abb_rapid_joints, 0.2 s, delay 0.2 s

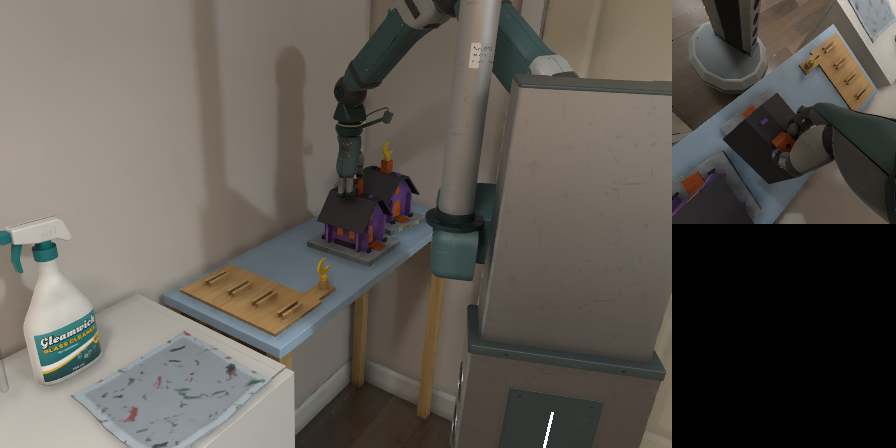R joints -52 42 92 46 -112, 419 401 146, 58 -16 -80, -76 23 -60, 15, tips 17 42 121, 23 71 93, 5 73 99. Torso joints 690. Base. Camera -836 202 582, 90 18 -40, 21 -98 2
MoveAbsJ [-52.1,42.1,91.8,45.6,-111.7], vmax, fine, tool0;
g_MoveTo 14.8;
Set_thumb [16.5,42.0,120.7];
Set_index [22.7,70.8,93.5];
Set_middle [4.6,72.7,99.5];
Set_torso [690.3];
Set_base [0.0,0.0,0.0];

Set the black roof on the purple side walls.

MoveAbsJ [-52.1,42.3,91.8,45.5,-111.6], vmax, fine, tool0;
g_MoveTo 12.4;
Set_thumb [17.6,36.0,121.7];
Set_index [22.6,69.6,93.7];
Set_middle [4.7,71.8,99.5];
